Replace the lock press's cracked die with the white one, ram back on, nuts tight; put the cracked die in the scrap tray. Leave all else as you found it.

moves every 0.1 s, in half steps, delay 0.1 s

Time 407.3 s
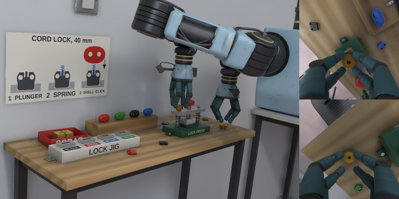C511 R579577591500600500401500485018t519483631i519517631m481517631r481483631e638513638 L531560561500600500471500596012t519514631i519485631m481486631r481514631e501492492

L502500499498332501500
L502502499498332501500
L502504499500332500500e504486505
L502508499501332502500
L502508499501332502500
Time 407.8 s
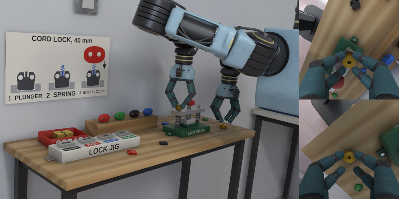C511 R579577591500600500401500485018t519483631i519517631m481517631r481483631e638513638 L531560561500600500401500516012t519514631i519485631m481486631r481514631e502490492

L501508497500340500500t500495500i500506500m500506500r500495500
L502506499500380500500
L502506499t500499500i500506500m500506500r500495500
L502504499500468500500t500502500i500506500m500506500r500494500
Li500506500m500506500r500495500
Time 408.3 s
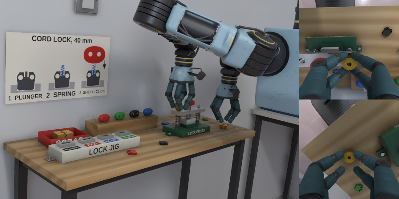C511 R579577591500600500401500485018t519483631i519517631m481517631r481483631e638513638 L531562561500600500429500429004t519511631i519491632m481491632r481510631e502489493

Lt500497499i500503498m500503498r500497498
Lt500493497i500509495m500508495r500492495
Lt500489496i500514492m500514492r500486492
Lt500490496i500516492m500516492r500484492
hold
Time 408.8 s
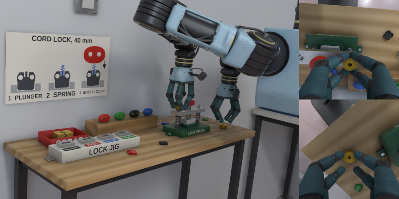C511 R579577591500600500401500485018t519483631i519517631m481517631r481483631e638513638 L531562561500600500432500427000t519509630i519494630m481494630r481507630e502489493

hold
L501498497500550500500e500498500
L499498498500600500500i500513493
L499498498500640500500
L499498498500658500500
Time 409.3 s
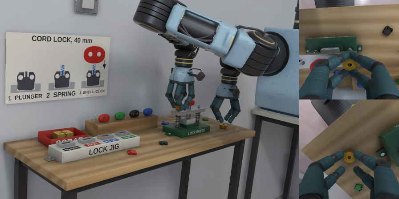C511 R579577591500600500401500485018t519483631i519517631m481517631r481483631e638513638 L531562561500600500419500441000t519507629i519495630m481496630r481505630e502489493

L499498498500664500500e497510499
L499498498500668500500
L499498498500668500500
L499498498500668500500
L499498498500668500500e496508497
